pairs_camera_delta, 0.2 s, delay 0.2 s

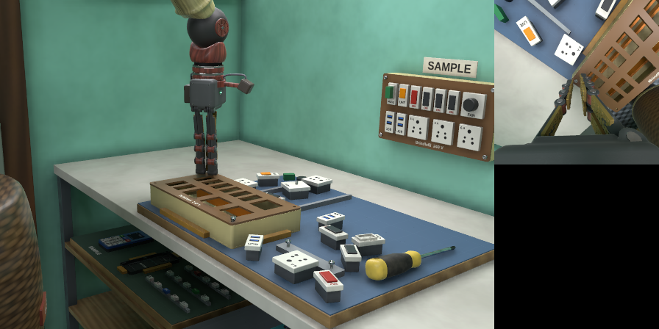R -80 -2 1189, -1 97 26, -24 25 -94, 15. Camera 380, 2 -97 -25

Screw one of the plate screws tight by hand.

position x=+1 y=+3 z=-4 rotation rx=+0.7 ry=-43.5 rz=-11.1 grip=-8
